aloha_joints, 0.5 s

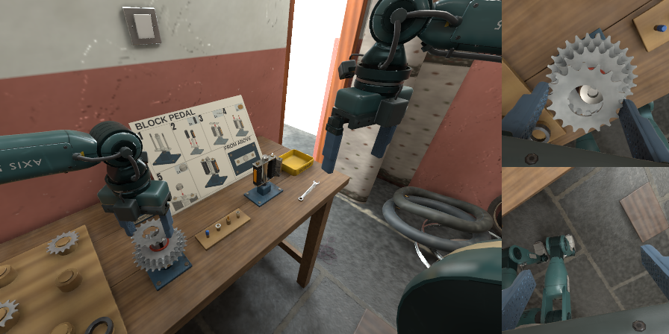R joints -6 116 27 117 -58 95 -144, 335 -345 304, 0 0 -100, 0 -100 0, 110. L joints 104 16 -107 87 -76 78 40, 478 32 137, 1 0 -100, -46 -89 -1, 73. Torso joints 363. Base. Camera 110 -37 509, 75 -34 -56, -41 -91 0
[1.807, 0.280, -1.865, 1.517, -1.334, 1.362, 0.702, 0.67, -0.105, 2.021, 0.465, 2.040, -1.017, 1.651, -2.519, 1.00, 0.363, 0.000, 0.000, 0.000]

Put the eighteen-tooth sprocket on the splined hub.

[1.790, 0.258, -1.871, 1.512, -1.350, 1.343, 0.722, 0.58, -0.105, 2.020, 0.465, 2.040, -1.017, 1.651, -2.519, 1.00, 0.363, 0.000, 0.000, 0.000]
